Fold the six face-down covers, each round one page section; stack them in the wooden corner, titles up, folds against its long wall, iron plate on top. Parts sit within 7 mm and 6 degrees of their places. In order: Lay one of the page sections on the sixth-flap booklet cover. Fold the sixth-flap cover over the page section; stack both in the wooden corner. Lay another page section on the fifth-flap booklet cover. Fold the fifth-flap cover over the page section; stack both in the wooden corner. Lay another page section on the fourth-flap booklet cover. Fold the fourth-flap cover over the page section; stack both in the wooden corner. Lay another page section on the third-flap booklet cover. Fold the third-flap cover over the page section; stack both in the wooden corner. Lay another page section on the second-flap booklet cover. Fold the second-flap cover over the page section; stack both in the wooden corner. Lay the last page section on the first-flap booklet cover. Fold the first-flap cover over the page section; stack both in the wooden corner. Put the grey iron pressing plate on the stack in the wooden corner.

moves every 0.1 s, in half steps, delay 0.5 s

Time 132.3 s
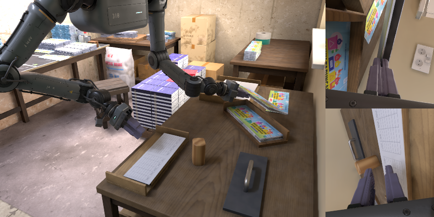C525 R475627460575554462451584525022e366561450 L602624543593531520530405507002e491586585

B501484500
B501492500
hold
hold
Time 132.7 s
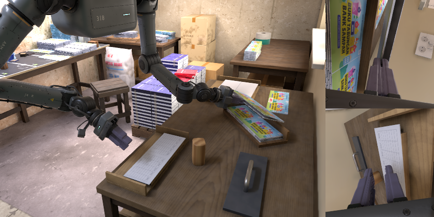C525 R465627443575555462451584525022e356561433 L591624527593531520530405507002e481586569

hold
hold
hold
hold
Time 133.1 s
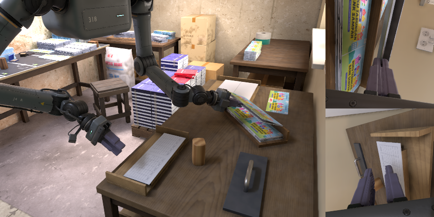C525 R461627437575555462451584525022e351561426 L587624520593531520530405507002e477586562

hold
R508506494 L500518500501498502500
R520512487499500498500 L503536501
R534520478498500495500 L511542504501500502500
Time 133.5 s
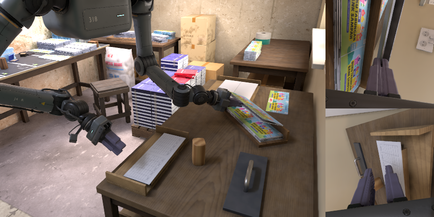C525 R461627437575555462451584525022e352561427 L588624520593531520530405507002e477586562

R543526474498500495500 L516540512501500502500
R543534474498500496500 L517532514
R537538475498500496500 L511522510500500500512
R523538483 L504512505
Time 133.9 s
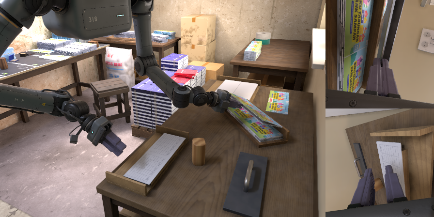C525 R462628437575555462451584525022e352561426 L588626521593532520531405507002e477586561

R508536494
R502532499
R499526503 L501502502499500503500
R495514502 L503506501498500510500
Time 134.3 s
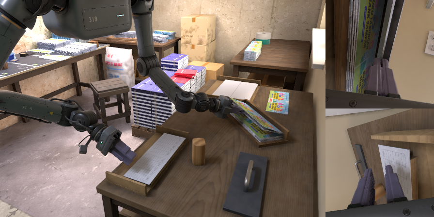C525 R470633431576551461455586523022e358566427 L591634523592532521532405506002e480586560

R487510506 L503510501496500520500
R483510510501500502500 L500514500493500529500
R477508512 L496518502493500534500
R483500510 L495514502494500531500
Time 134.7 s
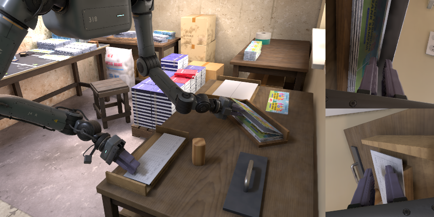C525 R474642429577550460456587523021e362569428 L591636523592533521532406507014e481586559

R486490508 L491508500495500524500
R479488512500500500500 L480504496498500514500
R467494515498500495500 L468498492498500505509
R459508521497498493500 L464480494
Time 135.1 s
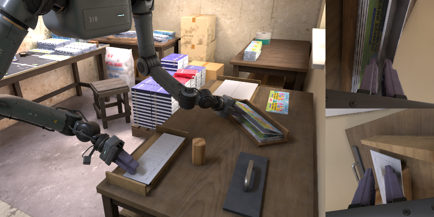C525 R472642430578548460457588523021e361569429 L592638523585549519548413511014e481586561

R461518522494500492500 L467458495
R484528509495500494500 L467436491501502497500
R508530499498500495500 L456430489501506497500
R519520489 L431454483501514493500
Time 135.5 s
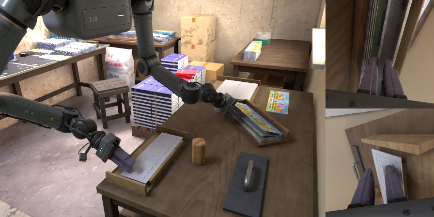C525 R469640431578549460457587523022e359568429 L590640523577561518560421513014e480586561

R519508489 L407482478503520488500
R508504494 L392502485502524486500
R502500499500500500500 L393508491500524485500
R502490499499500498500 L395508501500522485500
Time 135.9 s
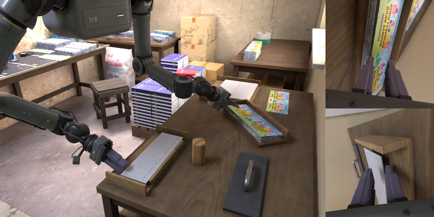C525 R462645435581543459462590519022e356568433 L580629521578561516560421512023e475586563

R502482499497500493500 L395508505501522487500
R499482498491500484500 L394510508500526489500
R496486502488500479500 L393510511499528494500
R497490503490500478500 L394510513500530500500
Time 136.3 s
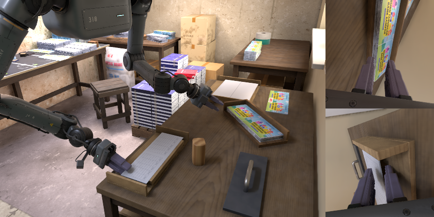C525 R466646433581542459463591519022e359570434 L560625517584554504554416502023e462584573

R499492503492500482478 L392510509502532504500e495450577
R500494500495500489500 L398510506502532505500
L408510504502532505500
L426508502501526506500
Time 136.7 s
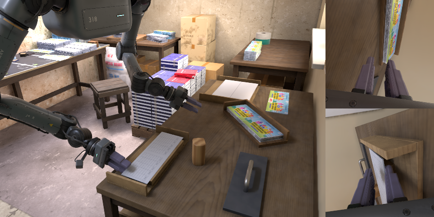C525 R466643433584533457471594515022e359570435 L536627518588546488546411493023e450575590

R502498499 L452504502501518506500
R504482498497500499500e500498491 L478502499
R505464498496500495500e496494486
R509440496496500491500e490490483 L499500498
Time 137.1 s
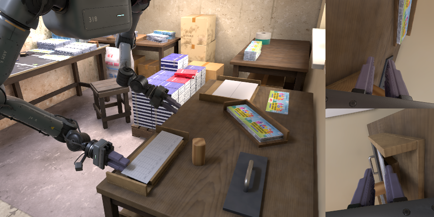C525 R465642433587521456481598510016e360572439 L513629520581549468545413481023e448564606

R516424502494500487500e490490483
R540436521494498487500
R565456543494494487500
R580474561494494487500
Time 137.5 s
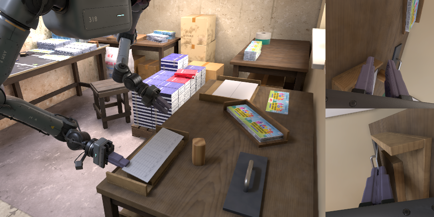C525 R466640433587521456482598509001e360572438 L504630520576552460546414476023e449559613

R579488570496494491500
R571496580
R559500588
R546504593502502504500
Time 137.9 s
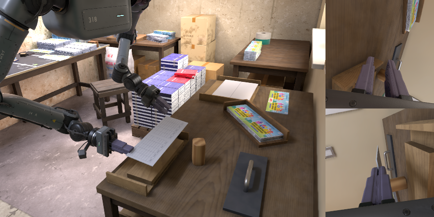C525 R472625436589511456490599505001e360571435 L503630520576552460546414476023e449559613

R536508596505506506500
R527510593506506508500
R519508586505506511500e535504572
R510508566504506509500
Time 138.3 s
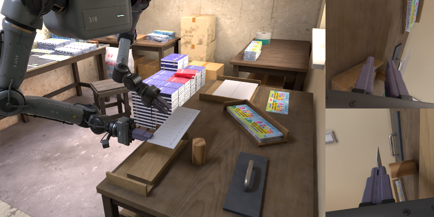C525 R489623452591505459495600502001e370579445 L504630520576552460546414476023e449559613

R505506541502504505500
R502502519502502504500
R500500504
hold
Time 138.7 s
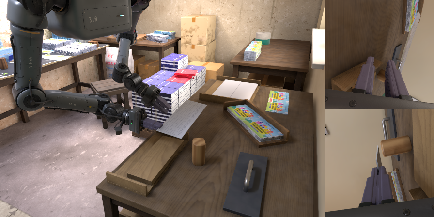C525 R496624473589511456490599505001e379583463 L504630520576552460546414476023e449559613

hold
hold
hold
L501500502
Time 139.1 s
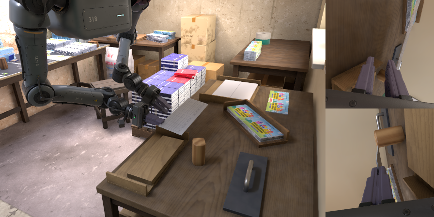C525 R497625481587516453486599507001e383583473 L504630520576552460546414476023e449559613

hold
hold
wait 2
B500504500
B499511500
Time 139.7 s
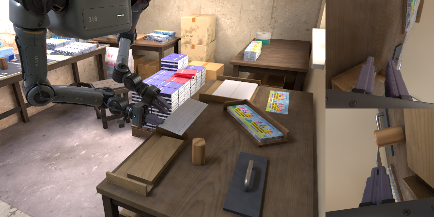C525 R497625481587516454486599507001e383583473 L504630520576552460546414476023e449559613

B498518500
B497526500
B497533500
B497539500
B496545500
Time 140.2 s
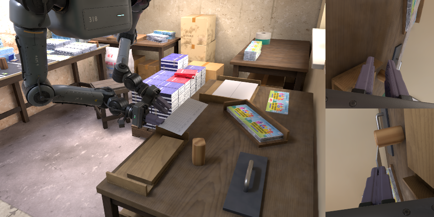C525 R497625482587516454486599507001e384583473 L504630521575552460546414476023e449559614

B495550499
B494555499
B494560500
B494563500
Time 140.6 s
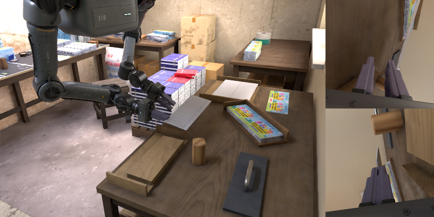C525 R504625493587516454486599507001e389583482 L511630532576552460546414476023e455559623

B494565500
B494568500
B494569500
B493570499
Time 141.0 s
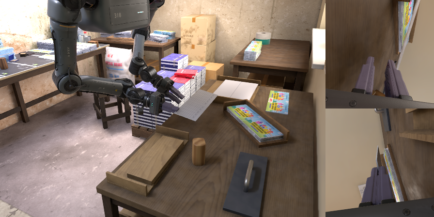C525 R516625512587516453486599507001e401583501 L523630551576552460546414476023e466559642

B493569499
B494568500
B494566500
B494564500
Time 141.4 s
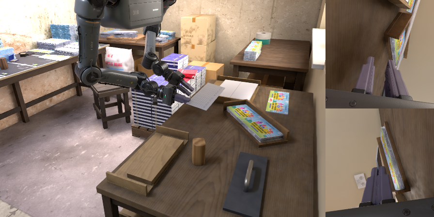C525 R532625538587516453486599507001e416583526 L538630577576552460546414476023e482559667

B494560499
B494556499
B495551500
B496546500
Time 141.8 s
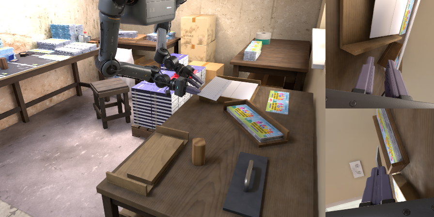C525 R548625564587516453486599508001e432583553 L555630603575552460546414476023e498559693

B496540500
B497534500
B498527500
B498520500
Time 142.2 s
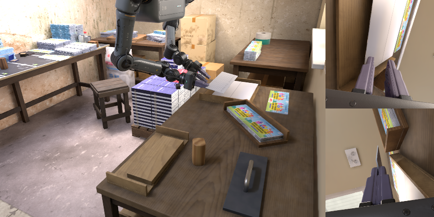C525 R561625587587516453486599508001e446583576 L568630626575552460546414475023e513559717

B499512500
B499505500
hold
hold
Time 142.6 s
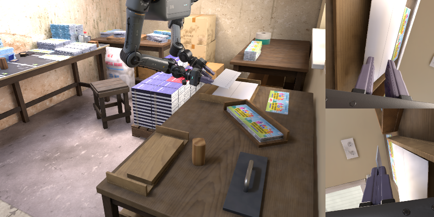C525 R571625601587516453486599508001e456583592 L578630640575552460546415475023e522559732

hold
hold
hold
hold
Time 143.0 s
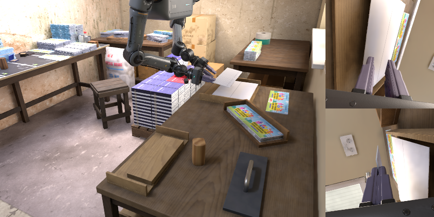C525 R573625605587516453486599508001e459583597 L580630644575552460546414475023e525559738

R500516500502500504500
R501532502503500507500
R502544504506500508500
R502552504507500510500
R501546502504498509500
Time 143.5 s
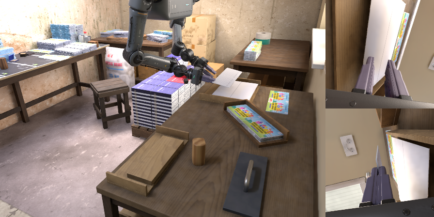C525 R573625605587516453486599508001e459583597 L580630644575552460546414475023e525559737

R501534502503498507512
R500520500
hold
R500500500
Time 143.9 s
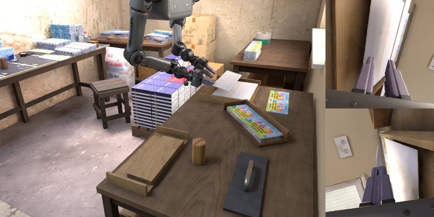C525 R573631605586521453482598510001e460583598 L580630644575552460546414475023e525559737

hold
hold
hold
hold
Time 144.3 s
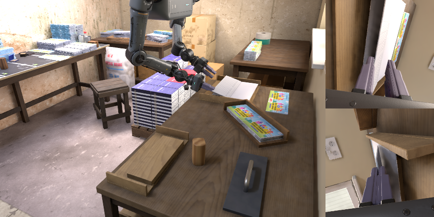C525 R573639606585526455477596512001e462583600 L580630644575552460546414475023e525559737

R500500500502500504500
R500504500508500514500
R500508500514500527500 L502502499
R500510500517500532500 L505516498498500496500
R499510503517500532500 L513532494495500494500
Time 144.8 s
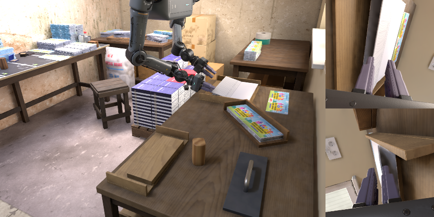C525 R573639606585526455477596512013e462583599 L580630644575552460546414475023e525559737

R486506508511500519500 L520552491493500490500
R474498510503500507487 L526564489492500488500
R461488496501494502500 L530554484494500492500
R458476479501484502500 L535538480
